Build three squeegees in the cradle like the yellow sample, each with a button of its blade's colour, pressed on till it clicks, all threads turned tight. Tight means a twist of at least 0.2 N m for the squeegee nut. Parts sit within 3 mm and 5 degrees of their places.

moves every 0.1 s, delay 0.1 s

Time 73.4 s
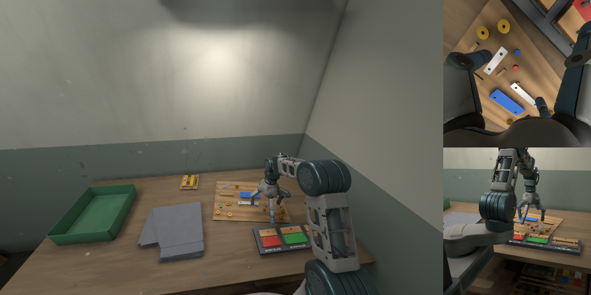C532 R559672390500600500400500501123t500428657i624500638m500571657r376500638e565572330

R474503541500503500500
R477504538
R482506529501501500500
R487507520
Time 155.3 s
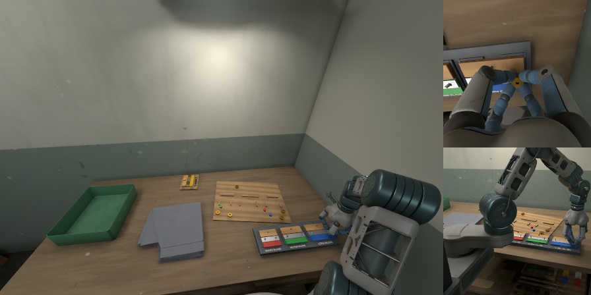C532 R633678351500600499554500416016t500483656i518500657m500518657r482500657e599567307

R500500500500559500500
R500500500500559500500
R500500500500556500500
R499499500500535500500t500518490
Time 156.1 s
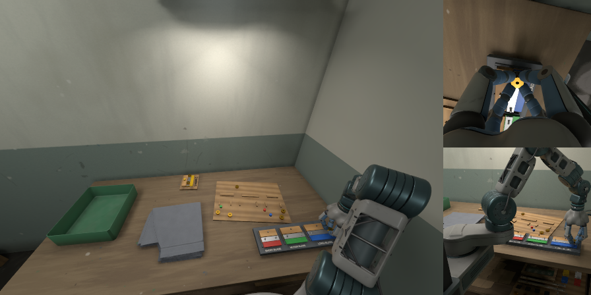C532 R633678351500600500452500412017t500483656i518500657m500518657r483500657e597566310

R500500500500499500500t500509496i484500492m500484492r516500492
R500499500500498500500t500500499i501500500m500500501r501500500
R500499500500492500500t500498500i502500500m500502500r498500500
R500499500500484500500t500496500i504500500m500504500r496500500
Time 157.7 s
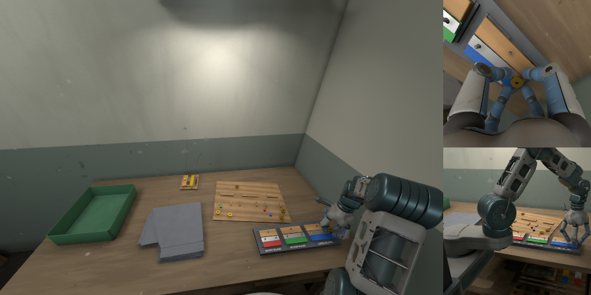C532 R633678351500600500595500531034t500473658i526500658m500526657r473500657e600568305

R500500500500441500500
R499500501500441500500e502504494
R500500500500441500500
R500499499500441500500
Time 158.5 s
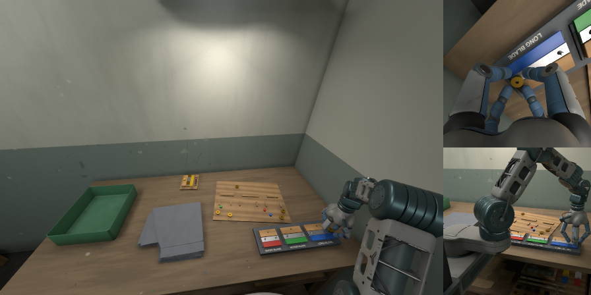C532 R633678351500600500464500593034t500473658i526500658m500526657r473500657e601570302

R500500500500441500500e502505497
R500500500500441500500
R500500500500441500500
R500500501500441500500
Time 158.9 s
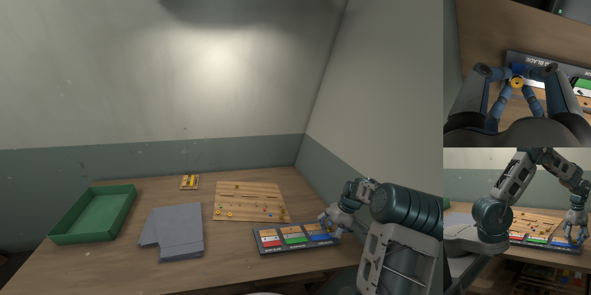C532 R633678351500600500402500522034t500473658i526500658m500526657r473500657e602572301

R500500500500441500500
R500500499500441500500e500503495
R499500500500454500500
R500500500501477500500
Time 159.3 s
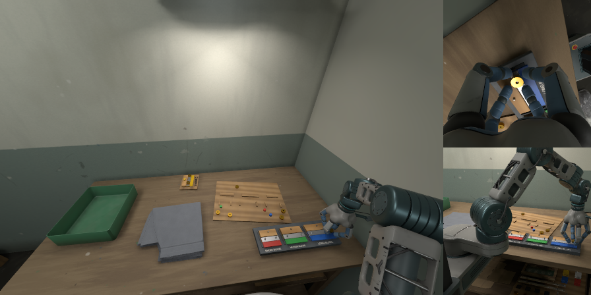C532 R633678351500600499416499445034t500473658i526500658m500526657r473500657e602573300

hold
hold
hold
R500500500500502500500t500506500i495500500m500495500r505500500
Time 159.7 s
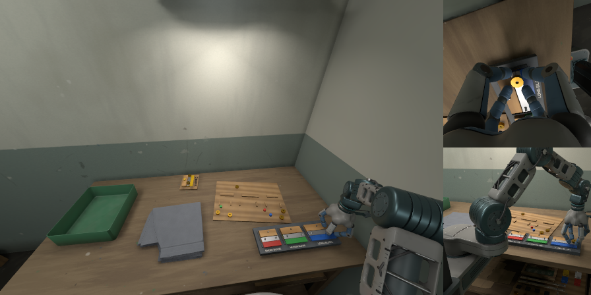C532 R633678351500600500419500441034t500473658i526500658m500526657r473500657e602573300

R500499500500503500500
R500499500500506500500t500506500i495500500m500495500r505500500
R500500500500510500500t500506500i495500500m500495500r505500500
R500500500500517500500t500506500i495500500m500495500r505500500
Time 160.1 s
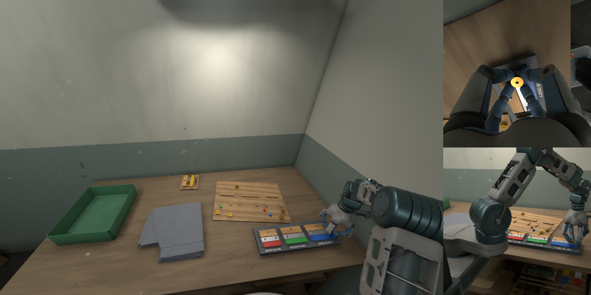C532 R633678351500600500414500448022t500480658i521500658m500521658r479500657e602573300

R499500500500526500500t500500499i495500500m500499500r505500500
R499500500499539500500t500505497i493500497m500492496r507500497
R499500500499551500500t500513492i482500489m500481489r517500490
R500500500500557500500t500520489i472500482m500472483r527500483e499498501
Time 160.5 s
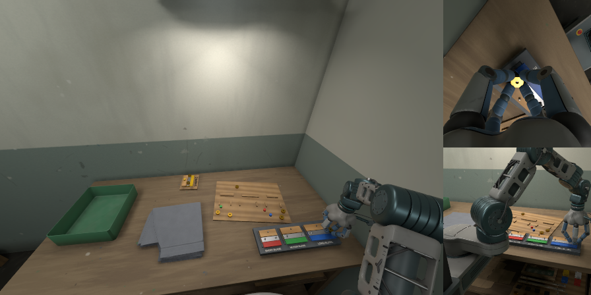C532 R633678351500600500400500500018t500482657i519500658m500519657r481500657e602572301

R500500500500558500500t500521488i470500480m500471481r529500481
R500500499500558500500t500520489i471500481m500471482r528500482
R500500500500558500500
R500499500500558500500e500499501
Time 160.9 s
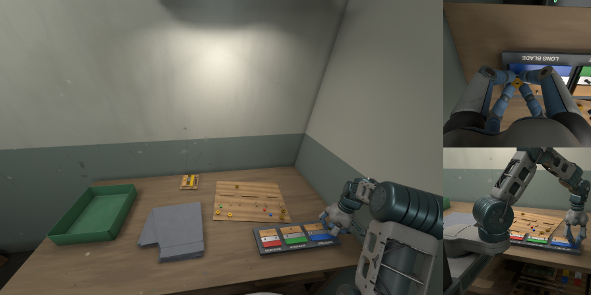C532 R633678351500600500434500576017t500483656i518500657m500518657r482500657e601570302

R500499500500558500500
R500500500500558500500
R500500500500558500500
R500500500500558500500
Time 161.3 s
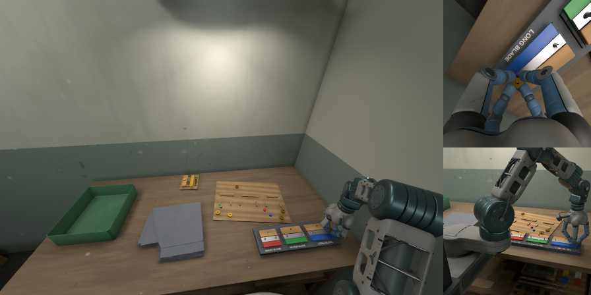C532 R633678351500600500514500599017t500483656i518500657m500518657r482500657e601570303

R500499500500559500500
R500500500500559501500e500499501
R500500500500558500500
R500499499500558500500
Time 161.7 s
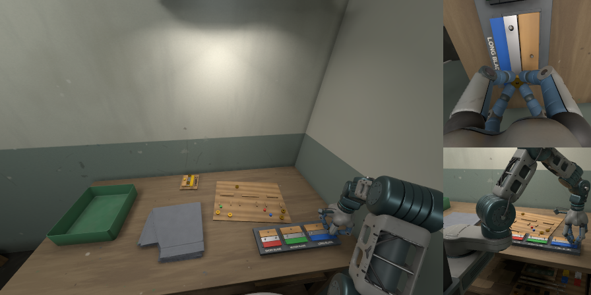C532 R633678351500600500584500554017t500483656i518500657m500518657r482500657e601569304

R500499500500558500500
R500500500500558500500
R500500500500558500500e499499502
R500500500500558500500
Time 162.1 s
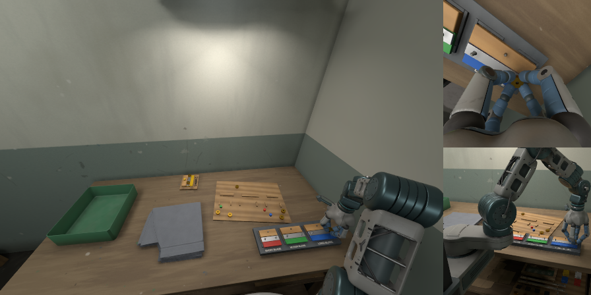C532 R633678351500600500596500472017t500483656i518500657m500518657r482500657e600568306

R500499499500558500500
R500499500500558500500
R500500500500558500500
R500500499500558500500
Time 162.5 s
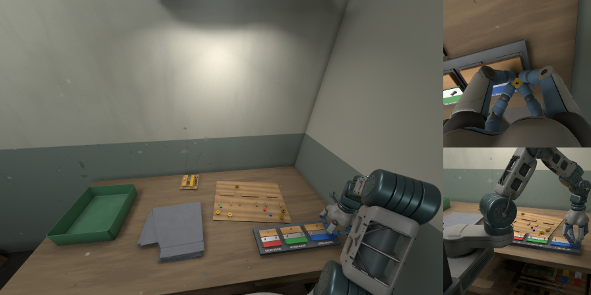C532 R633678351500600500542500409017t500483656i518500657m500518657r482500657e599567308

R499500500500558500500e498498502
R499500500500558500500t500519490
R500499499500554500500
R500499500500535500500
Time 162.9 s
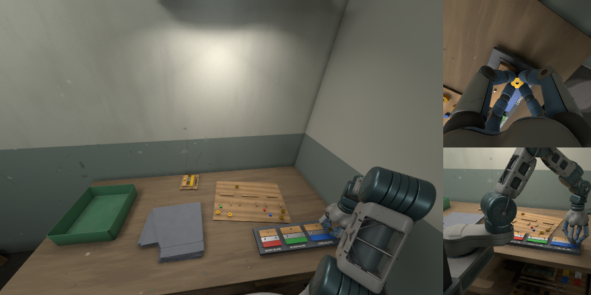C532 R633679351499600500461500408017t500483657i518500657m500518657r482500657e598566309

hold
hold
R500500500499500500500
hold
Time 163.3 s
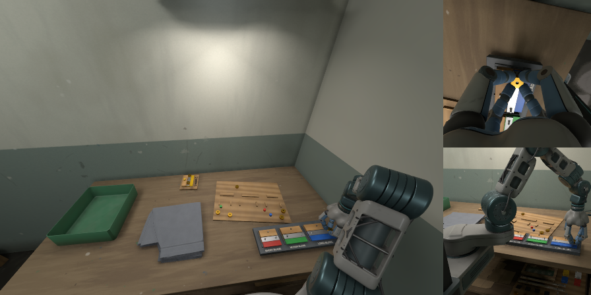C532 R633678351500600500451500413017t500483657i518500657m500518657r482500657e598566310

hold
hold
R500499500500498499500t500510496i485500492m500485493r515500492
R500499500500495499500t500501500i499500500m500500499r499500500
R500499499500488500500t500498500i502500500m500502500r498500500
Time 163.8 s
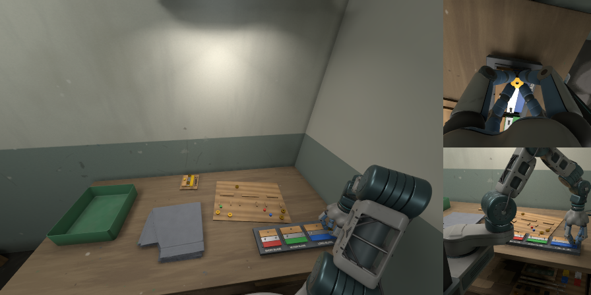C532 R633679351500600500452500412017t500482657i518500657m500518657r482500657e597566310

R500499499500479500500t500496500i504500500m500504500r496500500
R500499500500463500500t500494500i506500500m500506500r494500500
R499500500500449500500t500493500i506500500m500506500r494500500
R500500500500443501500t500495500m500504500r496500500e505503493
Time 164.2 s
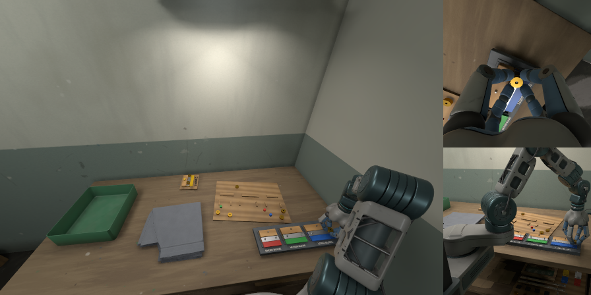C532 R633678351500600500492500400028t500477657i523500657m500524657r476500657e598566309

R500500500500441501500t500498500
R500500500500441500500
R499500501500441500500
R500500500500441500500
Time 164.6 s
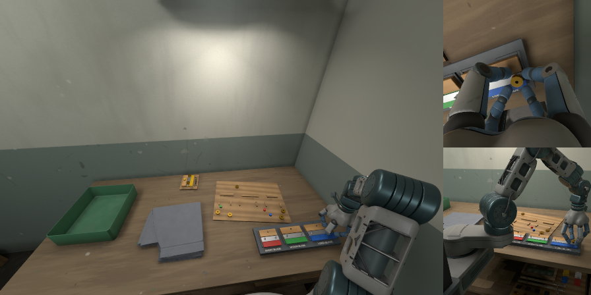C532 R633678351500600500563500422034t500473657i526500657m500526657r473500657e599567307

R501500499500441500500
R500500500500441500500e504504493
R499500501500441500500
R500500499500441501500
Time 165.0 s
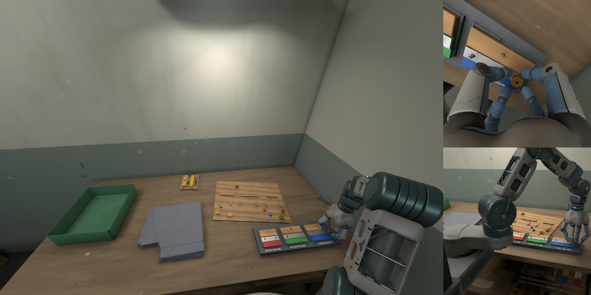C532 R633678351501600500600499509034t500473657i526500657m500526657r473500657e600568304

R500500500500441501500
R500500500500441500500
R500499500500441500500
R500500500500441500500
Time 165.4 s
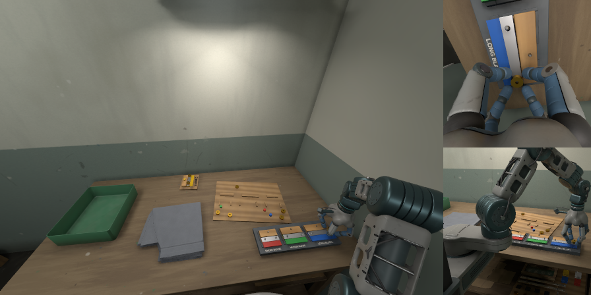C532 R633678351500600500558500582034t500473657i526500657m500526657r473500657e601569303

R500500500500441500500
R500500500500441500500e501504495
R500500500500441500500
R500500500500441500500
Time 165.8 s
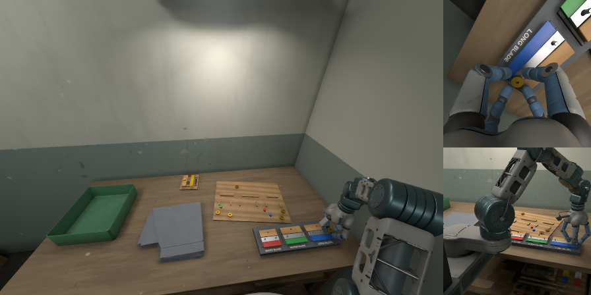C532 R633678351500600500485500599034t500473657i526500657m500526657r473500657e601570302

R500500500500442500500
R499500500500442500500
R500500500500441500500
R500499500500441500500e501505495
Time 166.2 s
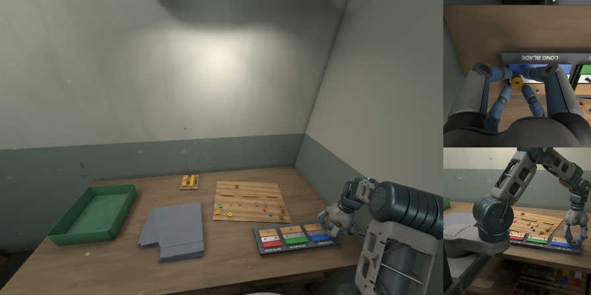C532 R633678351500600500410500544034t500473657i526500657m500526657r473500657e602571301

R500499500500441500500
R500500499500441500500
R500501501501445500500
R500500501501465500500
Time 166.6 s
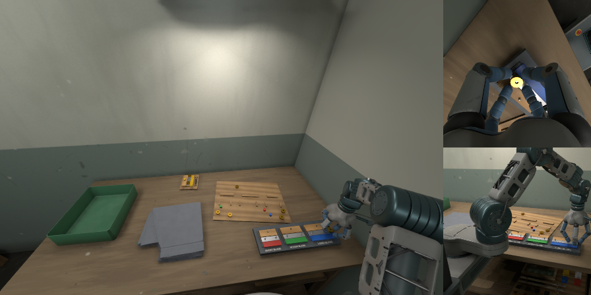C532 R633678351500600500408500460034t500473657i526500657m500526657r473500657e602573300

R500499500500487500500
hold
hold
hold
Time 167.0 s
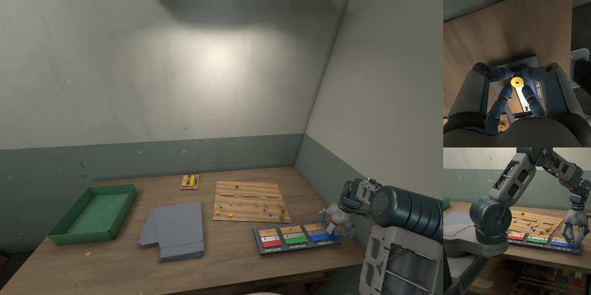C532 R633678351500600500419499442034t500473657i526500657m500526657r473500657e602573300

R500500499500501500500t500505500i495500500m500496500r504500500
R500500500500503500500
R500500500500506500500t500505500r504500500
R500500500500510500500t500505500i495500500m500496500r504500500
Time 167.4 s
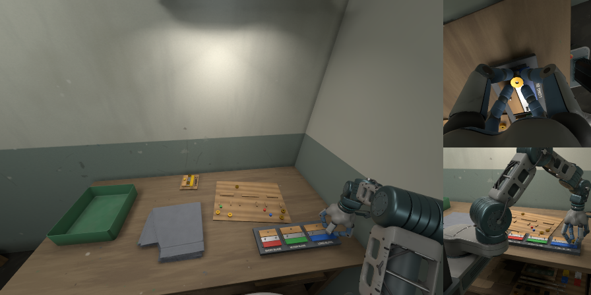C532 R633678351500600500417499444027t500478657i522500657m500523657r476500657e602573300

R500500500500517500500t500505500i495500500m500496500r504500500
R500500500500526500500t500505500i495500500r504500500
R499500500500539500500t500499500i501500500m500501500r505500500
R499500500500551500500t500504498i493500497m500494498r506500498e499498500
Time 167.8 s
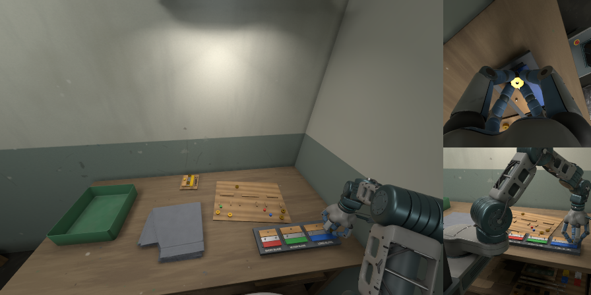C532 R634678351500600500404500473020t500482658i519500658m500521658r480500658e602572300

R499500500500556500500t500512494i481500490m500482491r517500491
R500500499500558500500t500520489i470500482m500472484r526500484
R500500500500558500500t500521488i468500480m500472483r528500482
R500500500500558500500i469500480m500472483e500499502
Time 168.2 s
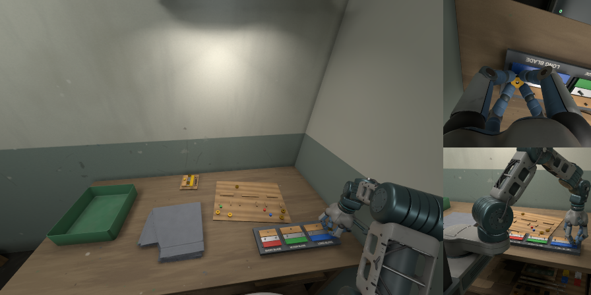C532 R633678351500600500420500561017t500483657i518500657m500519657r482500657e602571301

R500500500500558500500
R500500500500558500500t500519489
R500499500500558500500
R500499500500558500500
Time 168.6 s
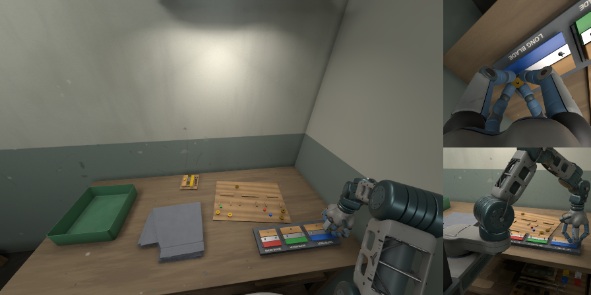C532 R633679351500600500483500598017t500483657i518500657m500519657r482500657e601570302

R500500500500558500500e500500502
R500500500500558501500
R500500500500558501500
R500500500500558500500
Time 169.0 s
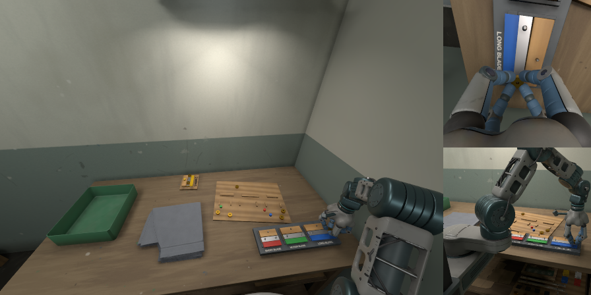C532 R633679351500600500571500571017t500483657i518500657m500519657r482500657e601569304

R500500500500558500500
R500500500500558500500
R500500500500558500500e499499502
R500500500500558500500
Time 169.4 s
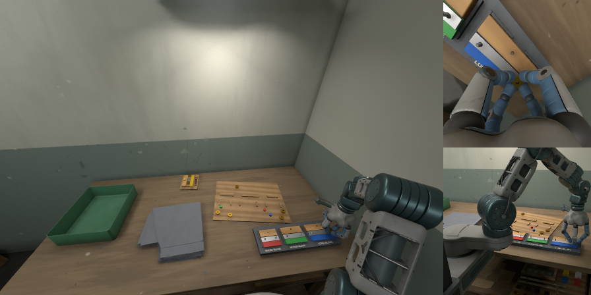C532 R633679351500600500600500493017t500483657i518500657m500519657r482500657e600568305

R500500499500558500500
R500500500500558500500
R500500500500558500500
R500500499500558500500
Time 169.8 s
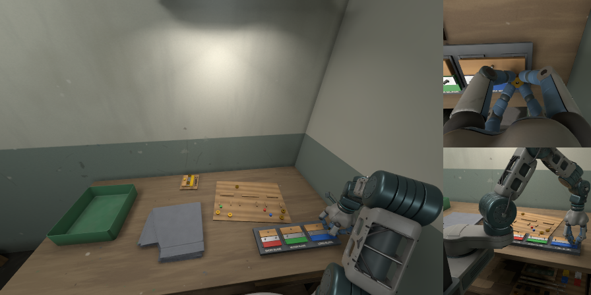C532 R633679351500600500561500420017t500483657i518500657m500519657r482500657e599567307

R500500499500558500500m501473483e498499502
R500500500500558500500m501473483
R500500499500558500500m501473483
R500500500500554500500m501473483
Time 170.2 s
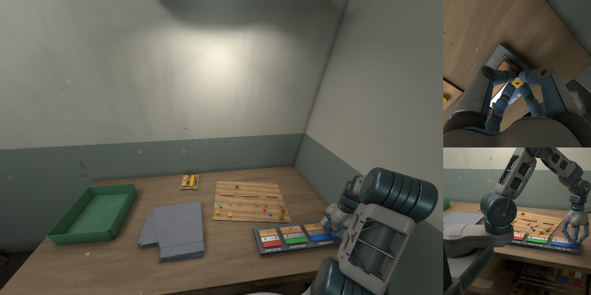C532 R633678351500600500480500402017t500483657i518500657m500519656r482500657e598566309

R499500499500534500500m502473483r527499482
R500500499500513500500i469499480m502473483r527499482
Rt500517491i472499483m502476486r524499485
Rt500518490i470499481m502474484r526499484
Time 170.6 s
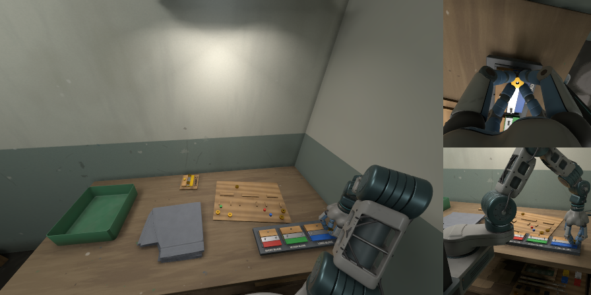C532 R633678351500600500451500413017t500483657i518500657m500519656r482500657e597566310

Rt500519489i469499479m502473483r527499482
R500500500500499500500t500510495i483500491m501485492r515500492
R500500500500497500500t500500501i500500501m500501500r499500500
R500499500500492500500t500498500i502500500m500502500r498500500
R500499499500484500500t500496500i504500500m500504500r496500500
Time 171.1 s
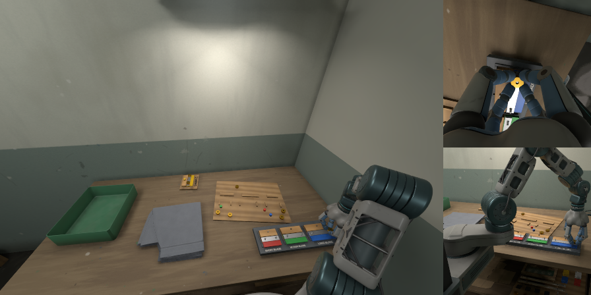C532 R634678351500600500454500411020t500481658i519500658m500520657r480500657e597566310

R499500500500471500500t500493499i507500499m500507500r494500500
R499500500500456500500t500493499i507500499r493500500e504502495
R500500501500446500500t500495500i505500500m500503501r496500500
R501499500500443500500i502500500
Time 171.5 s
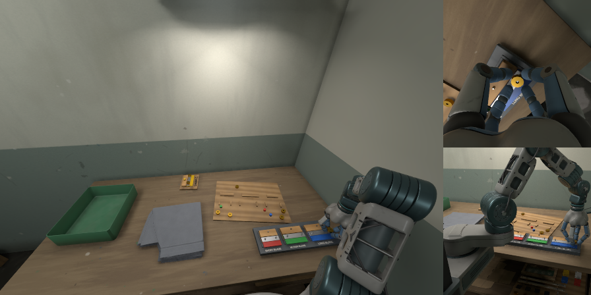C532 R633678351500600500513500401034t500474657i526500657m500526657r474500657e599566308

R500500500500442500500
R499500500500442500500
R500500500500442500500t500501500
R500500500500442500500e504504494
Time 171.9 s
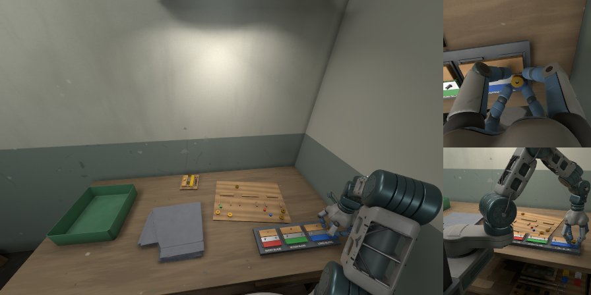C532 R633678351500600500583500445034t500473657i527500657m500526658r473500657e599567307

R500500500500442500500
R500499499500442500500
R500500500500442500500
R500500501500442500500
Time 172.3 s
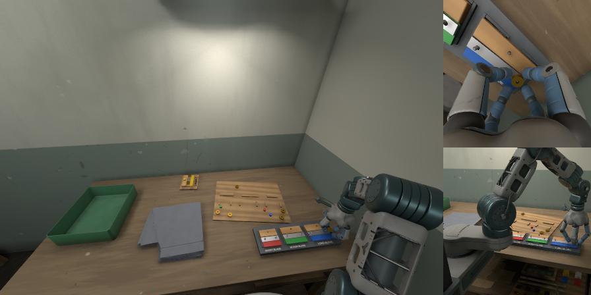C532 R633678351500600500596500527033t500474657i527500657m500526658r473500657e600568304

R500500500500442500500
R500500500500442500500e502504495
R500500500500442500500
R500500500500442500500
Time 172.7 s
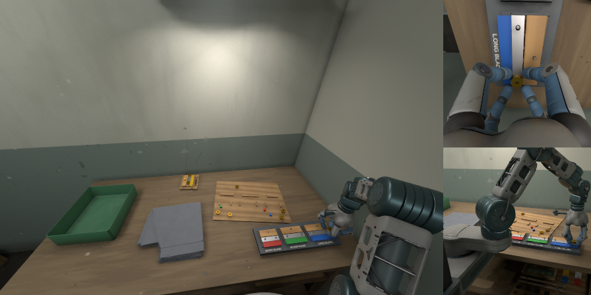C532 R633678351500600500543500590033t500474657i527500657m500526658r473500657e601569303

R500500500500442500500
R500500500500442500500
R500499500500443500500
R500500500500443500500e502504496
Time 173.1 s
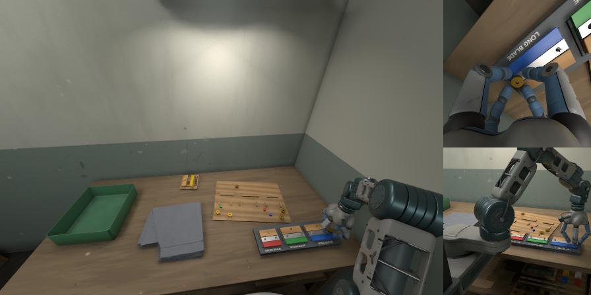C532 R633678351500600500470500595033t500474657i527500657m500526658r473500657e601570302

R499500500500442499500
R500500499500442499500
R500500501500442500500
R500500501500442500500
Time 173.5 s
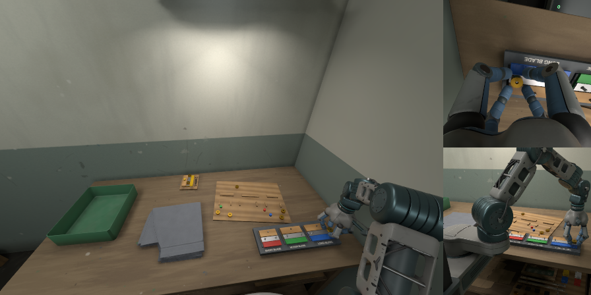C532 R633678351500600500405500531033t500474657i527500657m500526658r473500657e602572301

R500500500500455500500
R500500499500477500500
R500500500
hold
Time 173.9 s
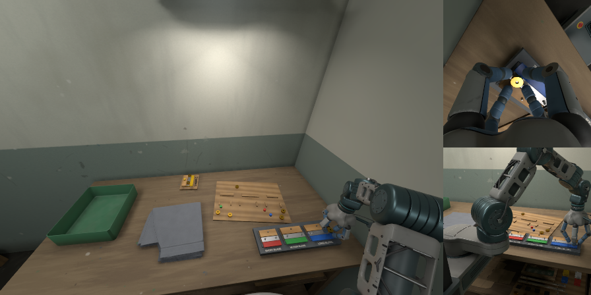C532 R633678351500600500401500489033t500474657i527500657m500526658r473500657e602572301

hold
R500500500500502500500t500504500i495500500m500495500r504500500
R500500500500503500500
R500500500500506500500t500504500m500494499
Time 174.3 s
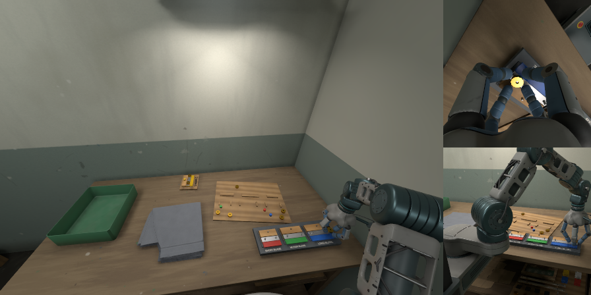C532 R633678351500600500400500492027t500477657i524500657m500523658r476500657e602572301

R500500500500510500500t500504500i495500500m500494499r504500500e500502498
R500500500500517500500t500504500i495500500m500495500r504500500
R500500500500526500500t500502500i495500500m500501500r504500500
R500500500500539500500t500503498i495500497m500494497r505500498
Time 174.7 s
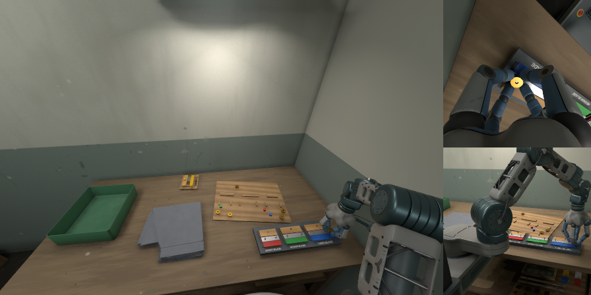C532 R633678351500600500401500517022t500479658i520500658m500521658r479500658e602572301

R500500500500551500500t500510494i484500491m500482490r516500491
R500500500500557500500t500517490i474500483m500472483r526500484
R500499500500558500500t500518490i472500482m500470481r528500482e500499501
R500499500500559500500i473500483m500471482r527500483
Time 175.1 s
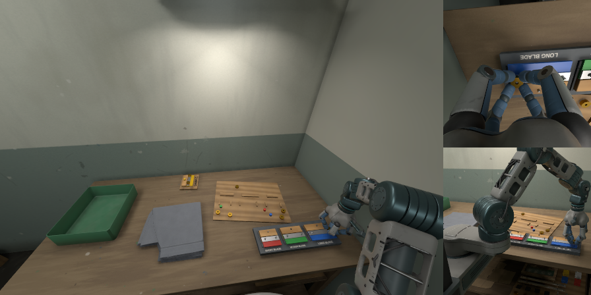C532 R633678351500600500442500582017t500482655i517500656m500518656r481500656e602571301

R500500500500559500500
R500500500500558500500
R500500500500558500500
R500499499500558500500
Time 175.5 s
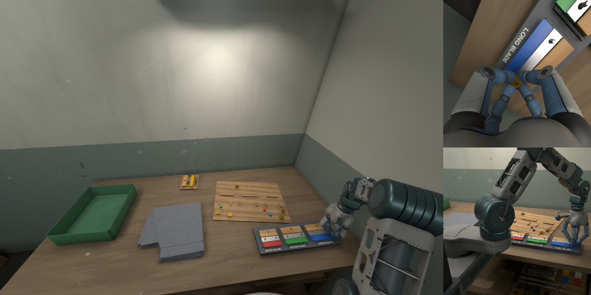C532 R633679351500600500524500597017t500482655i517500656m500518656r481500656e601569303

R500499499500558501500e500498501
R500500499500559501500
R500500499500559500500
R500500500499558500500
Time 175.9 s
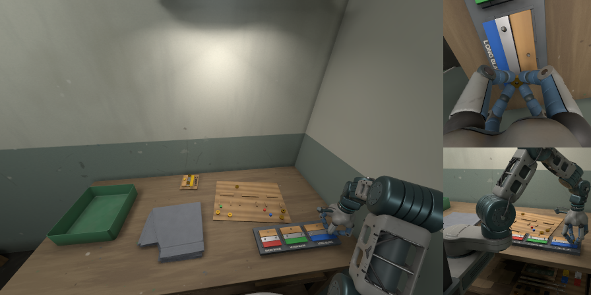C532 R633679351500600500589500545017t500482655i517500656m500518656r481500656e601568304

R500500499500558500500e500499502
R500499499500558500500
R500499499500558500500
R500500500500559500500
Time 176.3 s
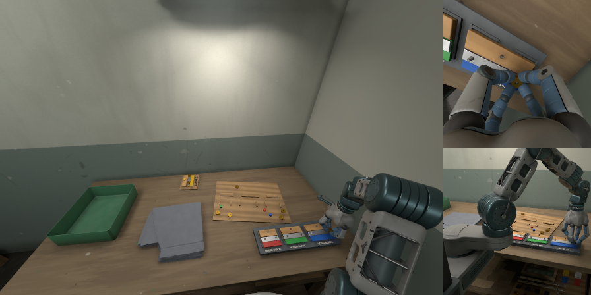C532 R633679351500600500593500462017t500482655i517500656m500518656r481500656e600568306

R500500500500559500500
R500499499500558500500
R499500500500554500500e498499501
R499500500500535500500
